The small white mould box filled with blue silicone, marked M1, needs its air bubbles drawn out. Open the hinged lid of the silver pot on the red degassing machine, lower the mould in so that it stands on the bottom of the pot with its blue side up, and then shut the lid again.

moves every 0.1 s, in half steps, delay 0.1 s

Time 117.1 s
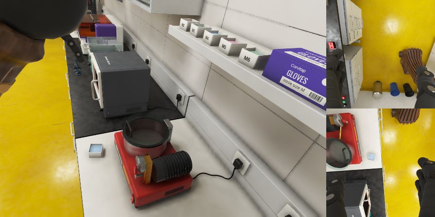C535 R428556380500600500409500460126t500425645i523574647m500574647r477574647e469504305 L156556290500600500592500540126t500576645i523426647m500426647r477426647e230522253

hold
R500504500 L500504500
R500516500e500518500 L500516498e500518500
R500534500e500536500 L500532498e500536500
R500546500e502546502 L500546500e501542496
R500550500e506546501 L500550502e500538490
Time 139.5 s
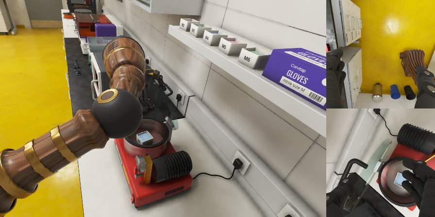C535 R503600414559581506456538419080t500450645i523548647m500548647r477548647e484557325 L156575290500600500591500540126t500576645i523426647m500426647r477426647e230542253

R410552466467488488500
R417562468471486487500t500503500
R424572471475482486500
R433582476477480486500t500501500
R443588478481478485500
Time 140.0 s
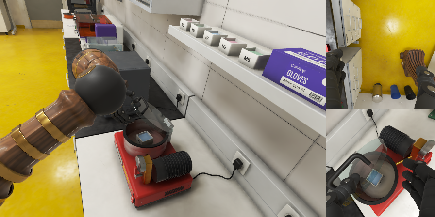C535 R481617405569572494472520406077t500452645i523548647m500548647r477548647e475549332 L156575290500600500592500540126t500576645i523426647m500426647r477426647e230541253

R456592484483476485500
R467594488483476487500t500500499
R479582494486480488500t500499500
R487562498488486490500
R494536499493492495500t500498500
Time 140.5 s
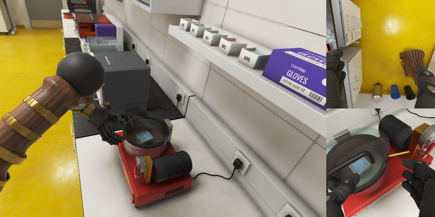C535 R472640401580560499493507401077t500452645i523548647m500548647r477548647e461549346 L156576290500600500592500540126t500576645i523426647m500426647r477426647e230542253

R498514498
Rt500498500
hold
R502498500
R500502502
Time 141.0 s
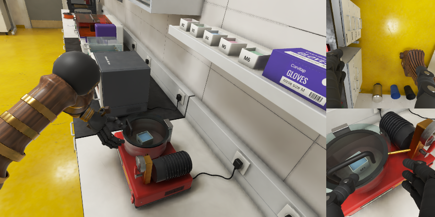C535 R471644401580559499495505400079t500450645i523548647m500548647r477548647e458550349 L156575290500600500592500540126t500576645i523426647m500426647r477426647e230542253

R500504502
R500508500
R502510498
R502510500
R500508500
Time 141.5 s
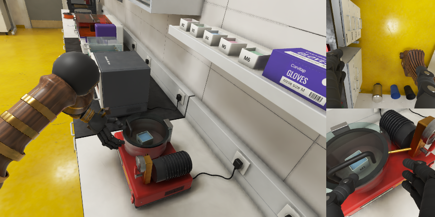C535 R471645401580559500495506400080t500450645i523548647m500548647r477548647e457550350 L156576290500600500591500540126t500576645i523426647m500426647r477426647e230542253

R500508500
R500512500
R500514500t500501500
R502518500
hold
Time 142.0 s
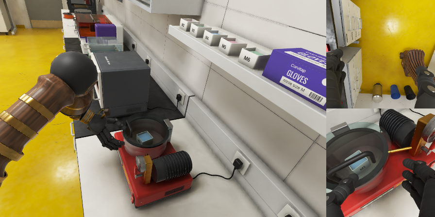C535 R471646401581559500495508400080t500450645i523548647m500548647r477548647e456551351 L156576289500600500592500540126t500576645i523426647m500426647r477426647e230541253

hold
hold
R497496496
R494474489
R486454478
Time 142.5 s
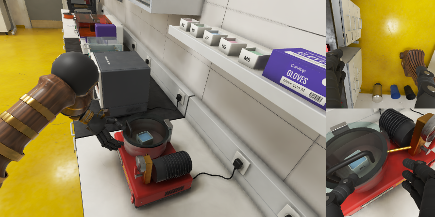C535 R471645401581559500495507400080t500450645i523548647m500548647r477548647e457551350 L156576290500600500591500540126t500576645i523426647m500426647r477426647e230542253

R475446462
R467446451
R464454450
R472468460
R481480473
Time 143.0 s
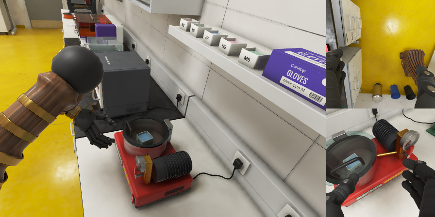C535 R463632390580560500496506400079t500450645i523548647m500548647r477548647e462544342 L156576289500600500591500540126t500576645i523426647m500426647r477426647e230542253

R491490485
hold
hold
hold
hold
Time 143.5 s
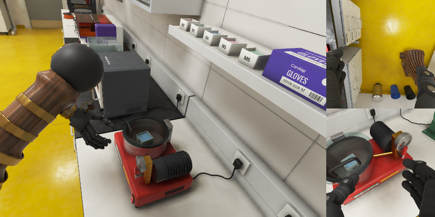C535 R461630387580559499495505400079t500450645i523548647m500548647r477548647e462542340 L156575290500600500592500540126t500576645i523426647m500426647r477426647e230542253

hold
hold
hold
hold
hold
hold
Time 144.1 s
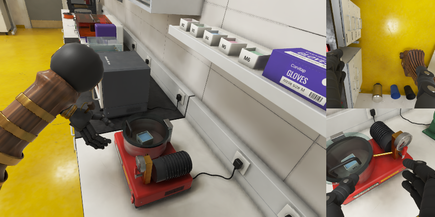C535 R461630387580559499495505400079t500450645i523548647m500548647r477548647e462542340 L156576290500600500592500540126t500576645i523426647m500426647r477426647e230542253

hold
hold
hold
hold
hold
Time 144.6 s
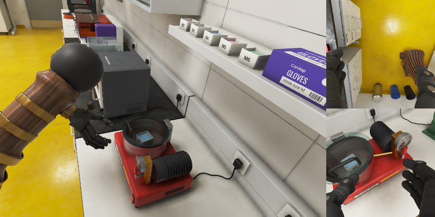C535 R461630387580559499495505400079t500450645i523548647m500548647r477548647e462542340 L156576290500600500592500540126t500576645i523426647m500426647r477426647e230542253

done
